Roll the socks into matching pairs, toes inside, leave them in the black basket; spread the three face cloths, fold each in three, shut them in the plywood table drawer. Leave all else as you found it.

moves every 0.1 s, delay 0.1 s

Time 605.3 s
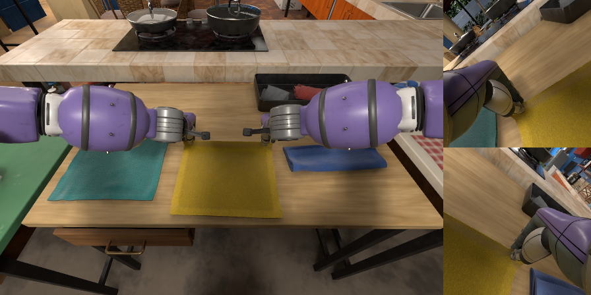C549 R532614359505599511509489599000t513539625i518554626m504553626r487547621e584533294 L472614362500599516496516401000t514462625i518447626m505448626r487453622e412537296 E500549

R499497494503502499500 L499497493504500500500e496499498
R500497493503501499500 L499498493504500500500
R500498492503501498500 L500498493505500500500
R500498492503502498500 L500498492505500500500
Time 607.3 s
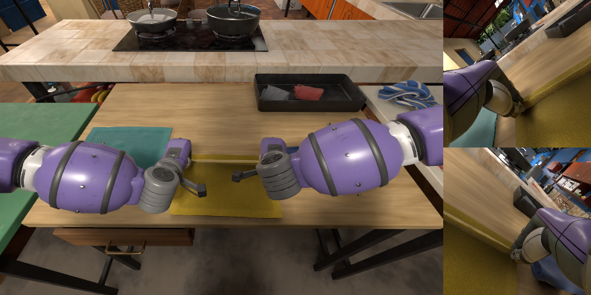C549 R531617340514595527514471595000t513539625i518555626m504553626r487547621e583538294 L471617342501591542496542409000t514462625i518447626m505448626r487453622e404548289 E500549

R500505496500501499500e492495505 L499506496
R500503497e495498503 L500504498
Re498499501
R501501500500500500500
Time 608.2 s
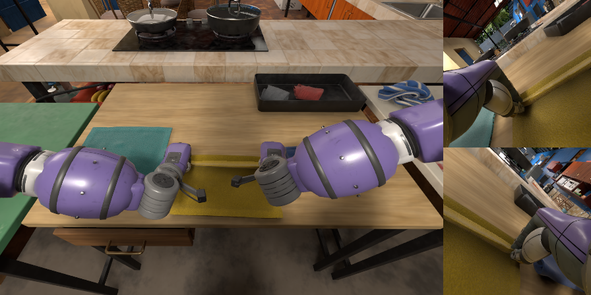C549 R531619338514596526515472595000t513539625i519555626m504553626r487548622e581536295 L471619341501591541497541409000t513462625i517446626m505447626r487452622e404549288 E500549

R500500498494498504500t501483500i501516499m500516500r500516500 L500499498491500500500t500516500i501482500m500484500r500481500
R500500498494498504500r501509499 L501499498491501500500i501487499r501491498
R500500497494497504500t500494500i500503499m500503500r501505500 L500499498490500500500t500505500i501496499m500495500
R500499497494497503500t500499500 L500499498490500501500t500501500
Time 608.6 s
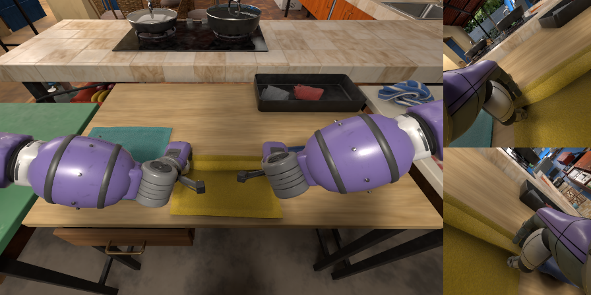C549 R531619337508598518513481597031t515524624i521570625m504570625r487568622e585534294 L471619339501596528496528404031t515476625i521429626m504431625r487430622e403545289 E500549

R500499497494498503500 L500499498491500501500
R500499497494498503500 L500499498491500500500e502488504
R501499497495498503500e509499494 L501499498491500500500
R500500497496498503500e510504493 L501499497494500500500
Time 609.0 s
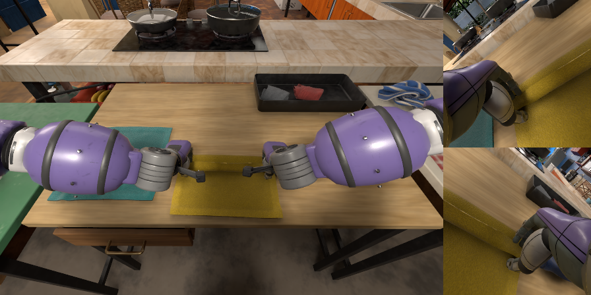C549 R531619335503600508510492599033t515523624i521571625m504571625r488571622e589531291 L471619338501599512496512401033t515477625i521430625m504430625r488429621e404539291 E500549

R500501497 L500500497497500500500
hold
hold
hold
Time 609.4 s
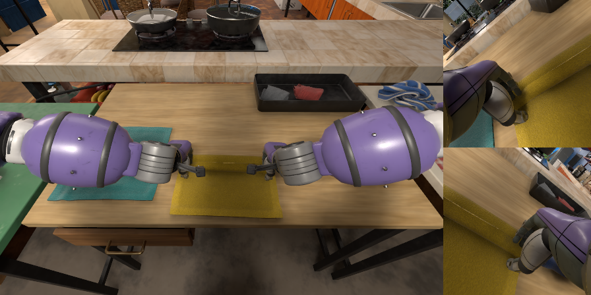C549 R531619334500600506509494599032t515523624i521571625m504571625r488571622e590532290 L471619336501600508496508400033t515477625i521430625m504430625r488429621e404539291 E500549

hold
R500500497499500500500 L500500497499500500500
R500500493 L500500494
R500500491499500500500 L500500492
R500501491498500500500 L500501490499500500500
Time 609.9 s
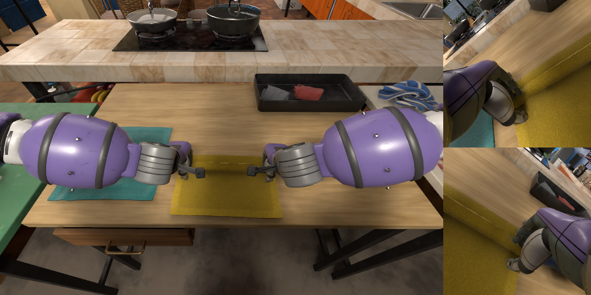C549 R531619332500600505509495600032t515523624i521571625m504571625r488571622e591532290 L471619335501600507496507400033t515477625i521430625m504430625r488429621e404539290 E500549

R500501490 L500501489
R500500489499500500500 L499501489498500501500
R499500488498500500500 L499500488
R499500487498499500500 L500500487498500500500
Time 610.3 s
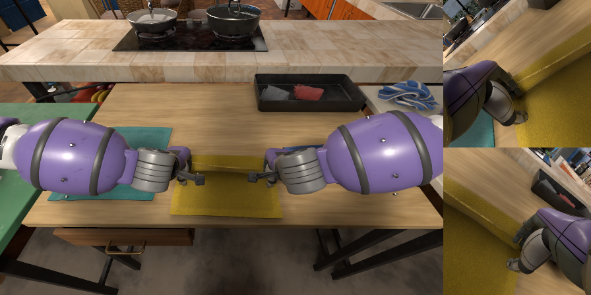C549 R530619328500600502509498600032t515523624i521571625m504571625r488571622e592532289 L471619330500600505496505400033t515477625i521430625m504430625r488429621e403539290 E500549

R499500486499498500500 L499500487
R499500486499497500500 L499500486499500500500
R500500486 L500500486498500500500e498498499
R500499487499498500500 L500500486e499497500
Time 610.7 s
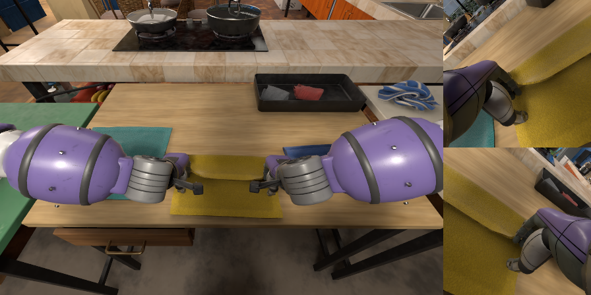C549 R530619321500600501505499600032t515523624i521571625m504571625r488571622e594533288 L470619323500600503496503400033t515477625i521430625m504430625r488429621e401540288 E500549

R499499486e507504495 L500499487
R499498487e507508494 L499498487499500500500
R500497487e507507494 L500497487
R500496488e506504495 L500496488499500500500
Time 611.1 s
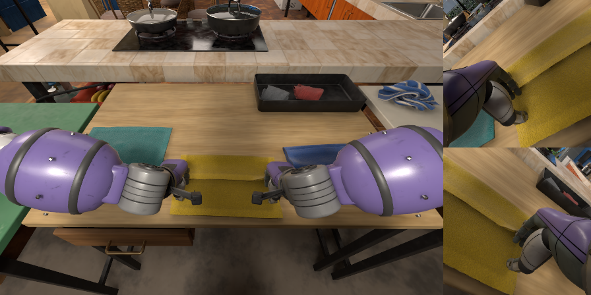C549 R530618316500600500504500600032t515523624i521571625m504571625r488571622e596535286 L470618318500600502496502400033t515477625i521430625m504430625r488429621e400539288 E500549

R499495489 L500495489
R499494490 L500494490
R499495490 L500494491499500500500
R500495491 L500494492
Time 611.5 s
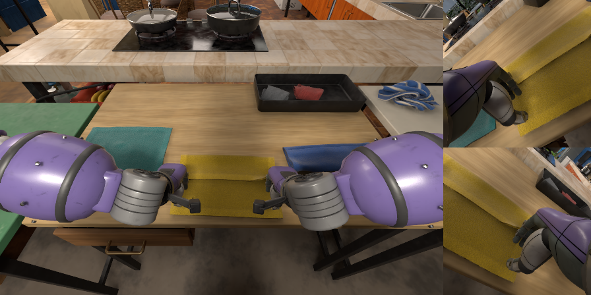C549 R530616311500600500504500600032t515523624i521571625m504571625r488571622e597536284 L470616313500600501496501400033t515477625i521430625m504430625r488429621e399539287 E500549

R500495492 L500494493
R500495494 L500495494
R499497497 L500497497
hold
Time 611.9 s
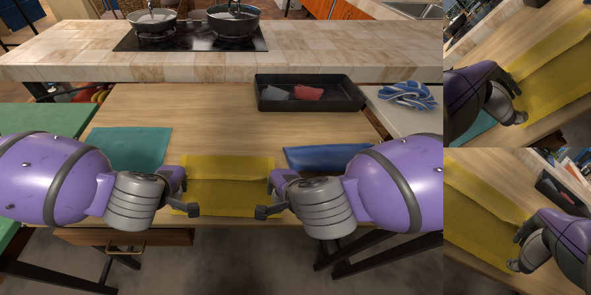C549 R529614308500600500504500600032t515523624i521571625m504571625r488571622e598535284 L470614310500600500496500400033t515477625i521430625m504430625r488429621e398539286 E500549

R500500500
hold
R500501500i500501500 L500501500t500499500
R500504500i500499500m500499500 L500505500
R500509500 L500509500
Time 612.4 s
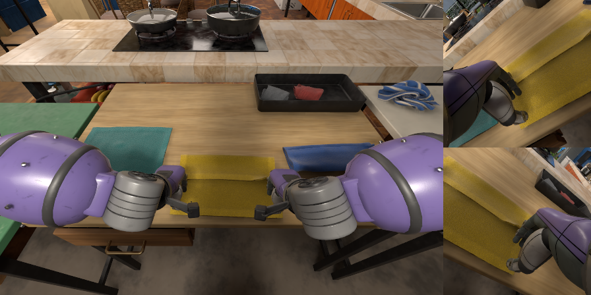C549 R529614308500600500504500600033t515523624i521571625m504571625r488571622e598535284 L470614310500600500496500400032t515477625i521430625m504430625r488429621e398538286 E500549

R501512500 L500512500
R501513499 L500513500499500501500
R501512499500499500500 L499512501
R501511500 L499511500
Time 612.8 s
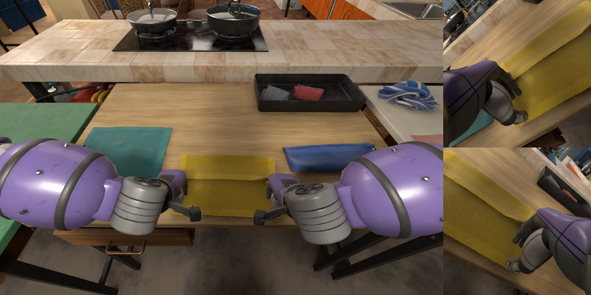C549 R530619307500600500504500600032t515523624i521570625m504570625r488571622e597538284 L470619310499600499496499400032t515476625i521430625m504430625r488429621e399541287 E500549

R500506501 L500506500e501502501
Le501498502
L500500500
hold
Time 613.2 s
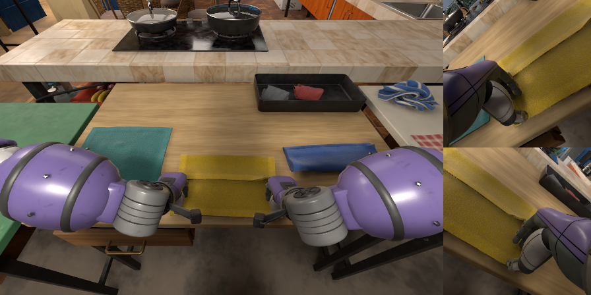C549 R530622308500600500503500600032t515523624i521570625m504570625r488571622e597540284 L470621310499600499496499400032t515476625i521430625m504430625r488429621e400542287 E500549

hold
R500501500 L500501500
R500502500 L500502500
R500503500 L500503500
R500503500 L500503500
Li500500501
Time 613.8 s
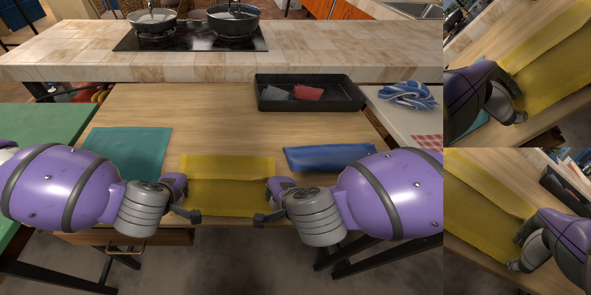C549 R530622308500600500503500600031t515523624i521570625m504570625r488571622e597540284 L470622310499600500496500400032t515476625i521430625m504430625r488429621e400543287 E500549

R500502499i501501500m500501500 L500502500m500500501
hold
R500503500
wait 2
Rt501502500i500499500m500498500r500497500 L500503500t500497500i500503500m500503500r500502500
R501502501t500504500i500496500m500496500r500494500 L500503501t500494500i500506500m500505500r500504500
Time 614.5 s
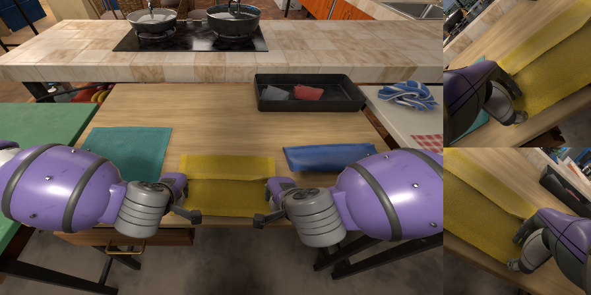C549 R530622308500600500503500600032t515523624i521570625m504570625r488571622e597541284 L470622311499600500496500400031t515476625i521431626m504431625r488429621e400543287 E500549

R501502502 L500503502i500506500m500505500
R501502503t500504500i500496500m500496500r500494500 L500502502t500494500i500506500m500505500r500504500
R500502503t500504500i500496500m500496500r500494500 L500502502t500495500i500507500m500505500r500504500
R500502503t500504500i500496500m500496500r500494500 L500503503t500495500i500507500m500505500r500504500
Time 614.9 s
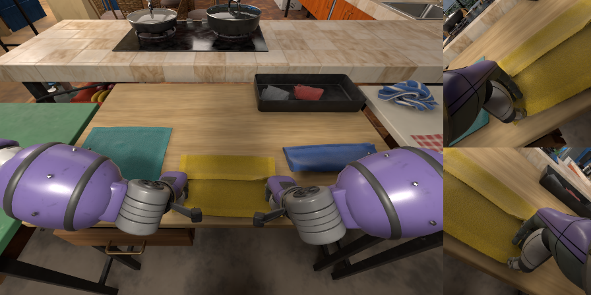C549 R530622309500600500503500600024t515526624i521566625m504565625r488563622e597540284 L470622312499600500496500400019t515470625i521437626m504436625r488434621e400543287 E500549

R501502503t500505500i500496500m500496500r500494500 L500503503t500494500i500507500m500505500r500504500
R501502503t500505500i500496500m500496500r500494500 L499503502t500494499i500507499m500505500r500504500
R501502504t500505500i500496500m500496500r500494500 L499503502t500493499i500507499m500505500r500504500
R500502504t500505500i500496501m500496501r500494499 L499502503t500494500i500507499m500505500r500504500
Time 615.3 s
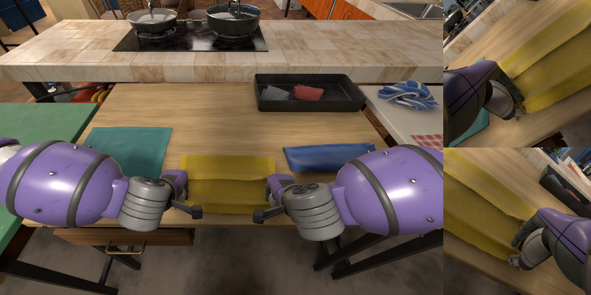C549 R530622310500600500503500600015t515531625i521561625m504560625r488556622e597540284 L470622313499600500496500400006t515465625i521445626m504442625r488439621e400543287 E500549

R500503503t500506500i500496501m500496501r500494499 L500502503t500495500i500506499m500505500r500504500
R501502504t500506500i500495500m500496501r500494500 L500503503500500500500t500499500i500506499m500506500r500504500
Rt500506500i500494500m500495500 L499503503t500499499m500506499r500504500
R501503502t500507500i500494500m500495500 L499503502m500507499r500504500
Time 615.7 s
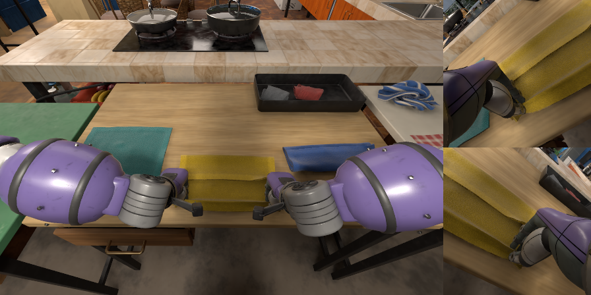C549 R530622311500600500503500600004t515535625i521555626m504554625r488549622e597540284 L470622314499600500496500400003t515466626i522449626m504448626r488444621e401543288 E500549

Rt500503499i500493499m500494500 Lt500489497i499504498m500502498r500508500
R501502501i500493498m500494499 Lt501480494i499508497m501503497
Rt500512497i499494498m500497498 L499502500t502472490i498512495m501505496
Rt501521494i498490496m501497497 Lt503472490
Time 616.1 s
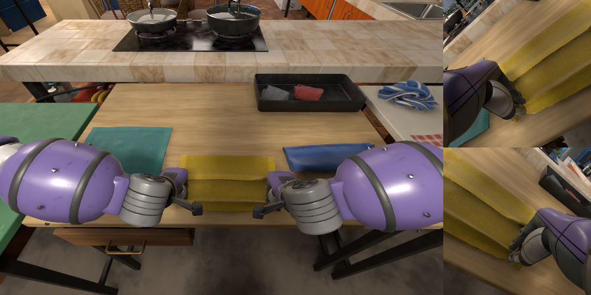C549 R530622312500600500503500600002t515533626i522551626m504550626r488547622e597539284 L470622314499600500496500400001t515466625i522451625m504449625r488452621e401542288 E500549

Rt502529490i498486494m501495496 Li498513494
Rt503529489i498484494 Lt503473490
Rm500492496
hold
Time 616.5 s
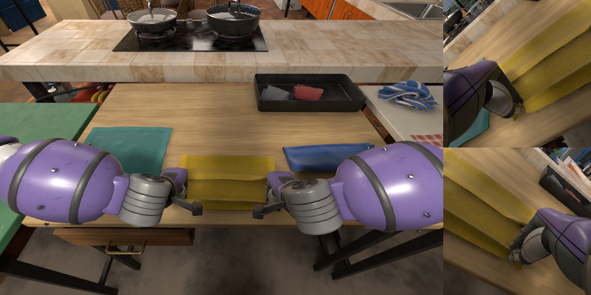C549 R530622312500600500503500600001t514536626i518551626m504552626r488547622e597539284 L470622314500600500496500400000t514464625i517449625m504448625r488453621e400542287 E500549

hold
R501500500499501500500 L499499501499500500500
R501497501498501500500 L499496502498500500500
R501494502497500500500 L499494503497500500500
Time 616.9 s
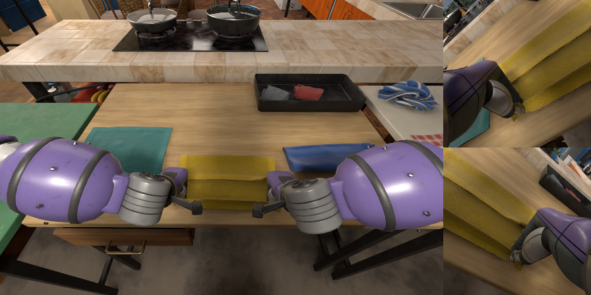C549 R530622312500600499504501600001t513536626i517551626m503552626r488547622e597539284 L470622314500600499496499400000t514463625i517449626m504448625r488453621e400542287 E500549

R501493502497500500500 L500493502497500500500
R501493502497500500500 L500493502497499500500
R501493503497500500500 L500493503497499500500
R501493504496501500500 L499494504496500500500
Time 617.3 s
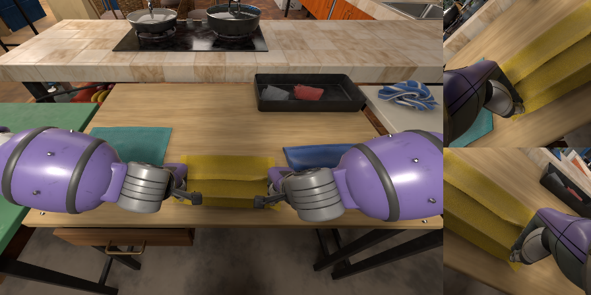C549 R530619312500600494503506600001t513536626i517551626m503552626r488547622e597536284 L470619315500600494497494400000t514463625i517449626m504448625r488453621e400540287 E500549

R501494504496500500500 L499494504496500500500
R500494504496500500500 L500493504496500500500
R501494504495500500500 L500494505495500501500
R501494505495500500500 L500494505495500501500
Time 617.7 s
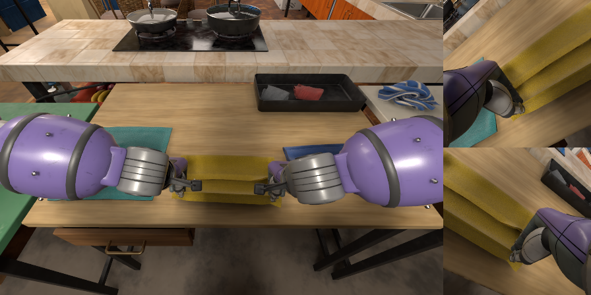C549 R530616314499599487504513599001t513535626i517551626m503552626r488547622e597532284 L470615317499599487497487401000t514463625i517449626m504448625r488453621e400536288 E500549

R500494506495500500500 L500494506495500500500
R500495507495500500500 L499495506495500500500e502491502
R501496507495500500500 L499496507495500500500e503490503
R501497507495500500500 L500497507495500500500
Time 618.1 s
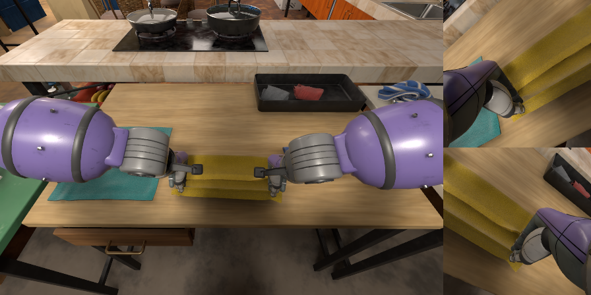C549 R530613316499598481504519598001t513535626i517551626m503552626r488547622e597530285 L470613319499598480497480402000t514463625i517449626m504448625r488453621e401533289 E500549

R501497507495500500500 L500497507495500500500
R501497508495500500500 L500497508495500501500
R501498508495500500500 L500498508495500501500
R501498509494500500500 L500498509495500500500
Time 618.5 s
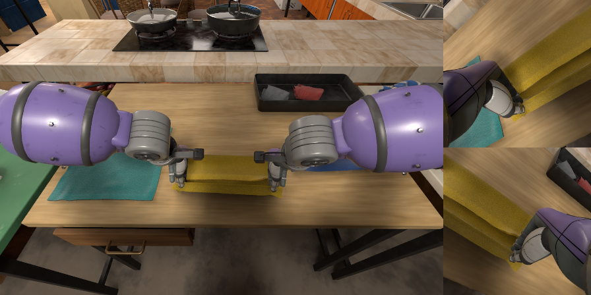C549 R530612319499596473504527596001t513535626i517551625m503552625r488547622e596528286 L471612322499596473497473404000t514463625i517449626m504448625r488453621e402531290 E500549

R500498509495500500500 L500498509495500500500
R500499510495500500500 L500498510495500500500
R501500510495500500500e495495504 L500499511495500500500
R501500511495500500500 L500500511495500500500
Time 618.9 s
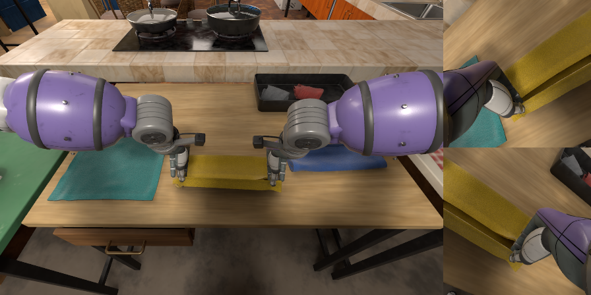C549 R530611323499594465504535594001t513535626i517551625m503551625r488547622e594527287 L471611326499594465497465406000t514463625i517449626m504448625r488453621e405530292 E500549

R501500511495500500500 L500500511495500500500
R501501512496500500500 L500501512495500501500
R501502513496500500500 L500502514496500501500
R501504514496500500500 L500503514497500500500
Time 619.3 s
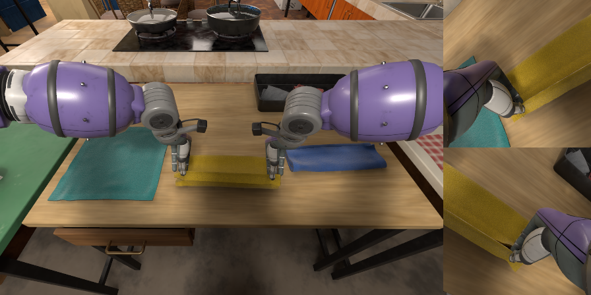C549 R531612328498591459504541591001t513535626i517551625m503551625r488547622e591526290 L471611331498591458497458409000t514463625i517449626m504448625r488453621e408530294 E500549

R500504514497500500500 L500504514497500500500
R500504513498500500500 L500505513497500500500
R501504512498500501500 L500505511498500500500
R501505510498500501500 L500505510499500500500e506501503
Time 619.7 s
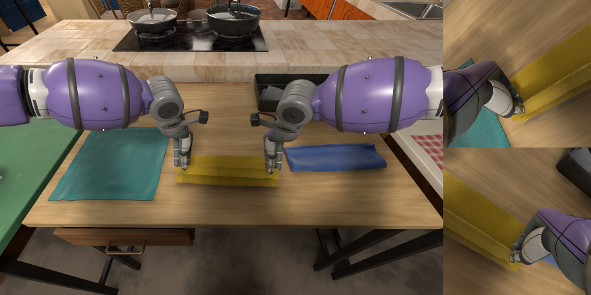C549 R531613333498589454504546589001t513535626i517551625m503551625r488547622e587528292 L471613336498589454497454411000t514463625i517448626m504448625r488453621e412532296 E500549

R501506509499500500500 L500505509e507501504
R501506508 L500505508499500500500e506503503
R500505507499500500500 L500506507e505504502
R500506506 L499506507
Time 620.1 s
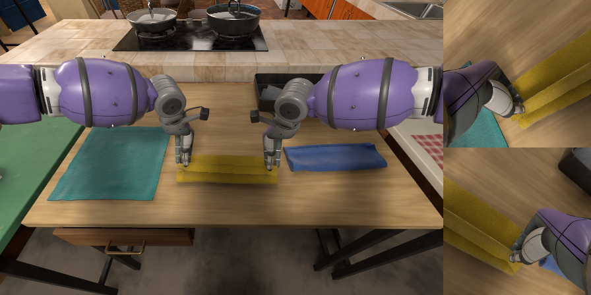C549 R531615337497588452504548588001t513535626i517551625m503551625r488547622e584530294 L471615340499588452497452412000t514463625i517448626m504448625r488453621e416533298 E500549

R501506506 L499506505
L500503503
hold
hold
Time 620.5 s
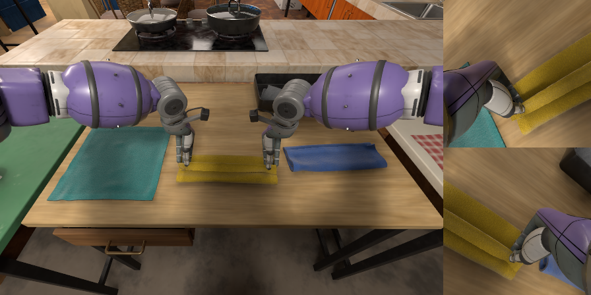C549 R531617339497588452504548588001t513535626i517551625m503551625r488547622e583531295 L471617342499588452497452412000t514463625i517448626m504448625r488453621e417534298 E500549

hold
R500500500506499499500t504529489 L499500501505500500500t503476490
R500500500512499498500t503520493i503492497m501499498r499506500e505492497 L499500501511501500500t502484494i503508497m500501498r499494501
R500499500514500499500t502502497i503507500m501511500r499514501 L499499500514501500500t501501498i503494500m500490500r500488501
R501499501514500500500t502490498i502518500m500517500r499522500 L500499501514500500500t500512499i503487499m500486499r500479501
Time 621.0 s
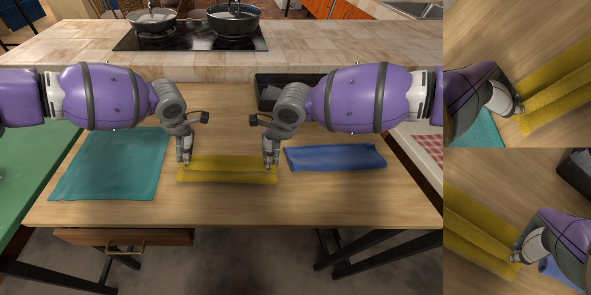C549 R531617339499592460503540592001t514535626i518551626m504552625r487548622e584530294 L471617342498591460496460409000t515463625i518448626m504448625r487452621e415534297 E500549

R501500501514500500500t501487499i501519500m500516500r500518500 L501500501514500499500t500515500i502481500m501484501r500483500
R500499502514500499500t500487500i501515499m500510500r501509499 L501499501514500499500i501485500r500488499
R499499501514500499500t500495500i500505499m500504500r501504499 L500499501514500499500t500505500i501493500
R499499501514500500500m500501500 L500499501514500499500i500499500m500499500
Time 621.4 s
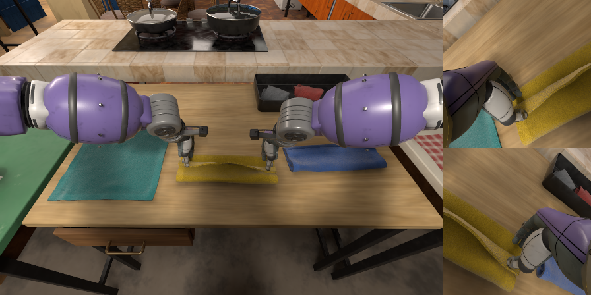C549 R531617341500598481504519598030t515524624i521570626m504570625r487570622e588530292 L471617344499598480496480402031t515476624i521430626m504431626r487431622e410534295 E500549

R500499502512500500500i500499500r500501500 L500499501512500500500e495503497
R500499502509500500500 L500499502509500500500
R500499503505500500500 L500500503505500500500
R500500504 L500500504
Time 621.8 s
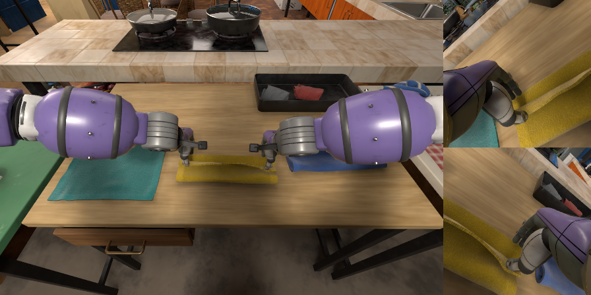C549 R531617342500600498504502600032t515523624i521570625m504571625r487571621e591532290 L471616345499600498496498400033t515477624i521429626m504430626r487429621e408535294 E500549

hold
hold
hold
R500500502 L501501502
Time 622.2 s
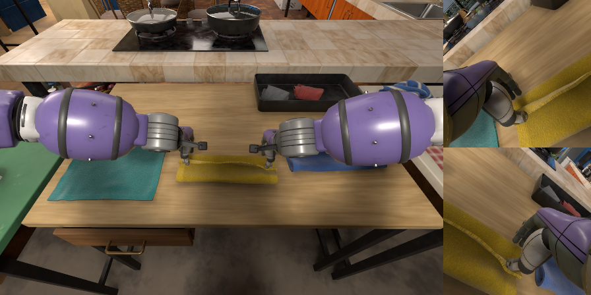C549 R531617343500600500504500600032t515523624i521570625m504571625r487571621e591532290 L471616346499600500496500400033t515477624i521429626m504430626r487429621e408535294 E500549

R500501505 L501501505
R500501507 L500501507
R500500508 L500501508
R501500509 L500500509
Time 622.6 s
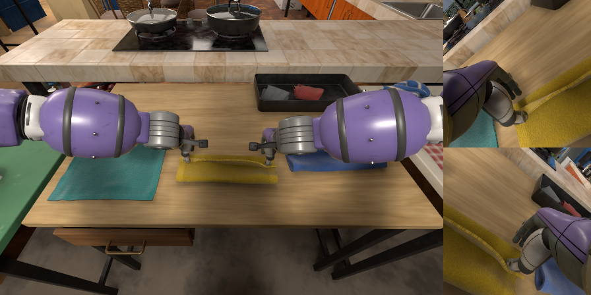C549 R531617345500600500504500600032t515523624i521570625m504571625r487571621e590533290 L471617348500600499496499400033t515477624i521429626m504430626r487429621e409536294 E500549

R500500510 L500500510
R500500510 L500500510
R500500511 L500500510
R501500512 L501500511e507498504
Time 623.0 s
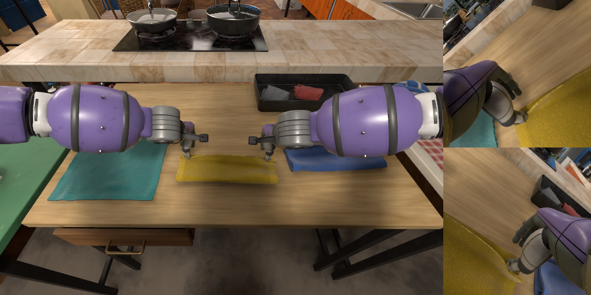C549 R531617350500600500504500600032t515523624i521570625m504571625r487571621e588533291 L471617353499600499496499400033t515477624i521429626m504430626r487429621e410536295 E500549

R501500512 L501500513e507498504
R500500513e493497505 L500500514e506499503
R500500513 L500500513e506500503
R501500512 L500500512e506500503
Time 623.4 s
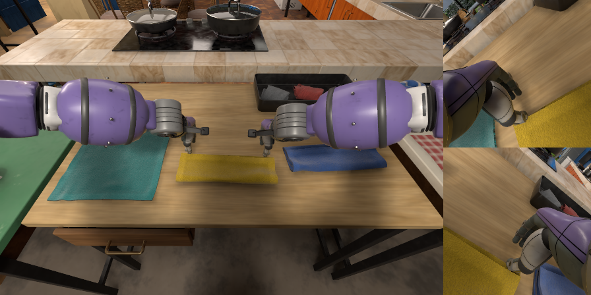C549 R531617355500600500504500600032t515523624i521570625m504571625r487571621e586532293 L472617358499600499496499400033t515477624i521429626m504430626r487429621e413535296 E500549

R501500510 L501500510
R501499509 L501499508
R500497508 L500497507
R499495506 L500495507
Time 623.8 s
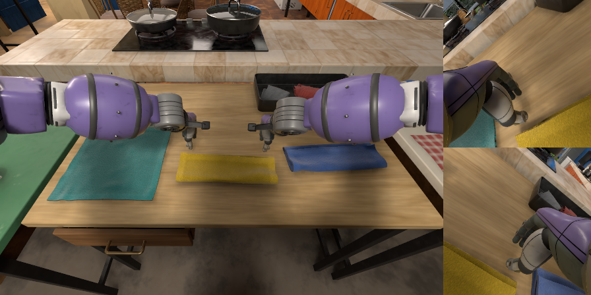C549 R532616360500600500504500600032t515523624i521570625m504571625r487571621e584532294 L472616362499600499496499400033t515477624i521429626m504430626r487429621e416535298 E500549

R500492505 L500492506
R500490505 L500490505
R500489505 L500489504
R500489503 L500489503
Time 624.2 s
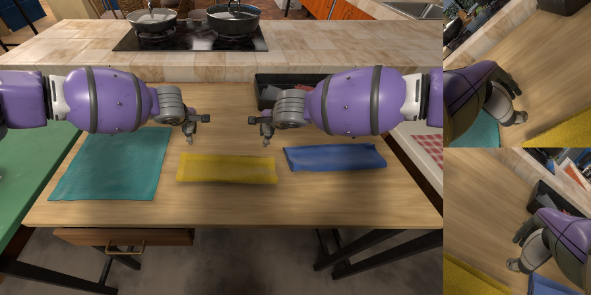C549 R532613362500600500504500600032t515523624i521570625m504571625r487571621e583530295 L472613365499600499496499400033t515477624i521429626m504430626r487429621e416534298 E500549

R501490502 L500490502
R500490502 L500490502
R500492501 L500491502
R500495500
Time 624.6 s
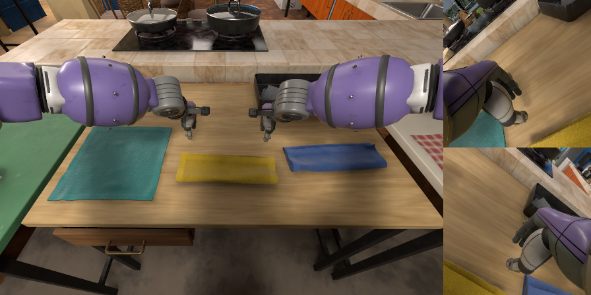C549 R532608363500600500504500600032t515523624i521570625m504571625r487571621e583528294 L472608366499600500496500400033t515477624i521429626m504430626r487429621e416532298 E500549

L500499500
hold
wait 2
B500502500
B500506500
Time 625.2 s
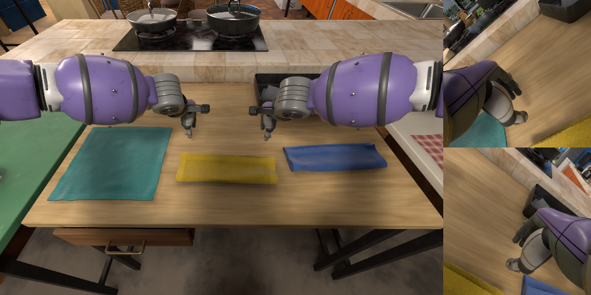C549 R532608363500600500504500600032t515523624i521570625m504571625r487571621e584527294 L472608366499600499496499400033t515477624i521429626m504430626r487429621e416531298 E500549

B501509500
B502513500
B502516500
B502520500
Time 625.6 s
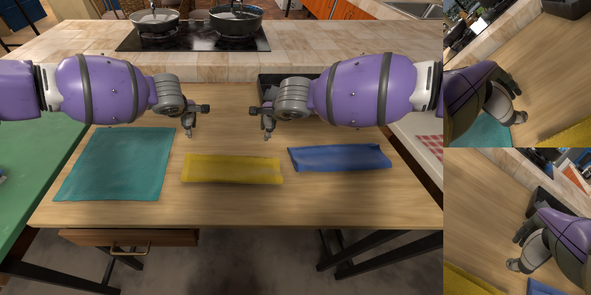C549 R532608363500600500504500600032t515523624i521570625m504571625r487571621e584527294 L472608366499600499496499400033t515477624i521429626m504430626r487429621e417531298 E500549

B502523500
R499500500 B502526500
B503528500
B504531500
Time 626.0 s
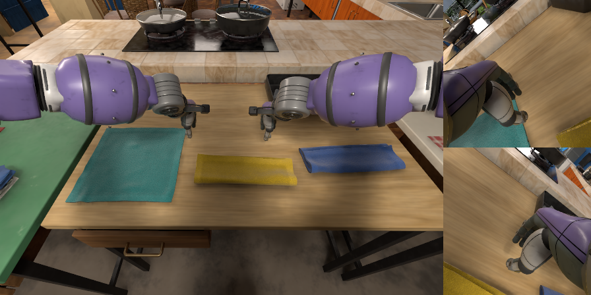C549 R532608363500600500504500600032t515523624i521570625m504571625r487571621e585527294 L472608366499600499496499400033t515477624i521429626m504430626r487429621e417531298 E500549

B504533500
B503535500
B503536500
B504537500
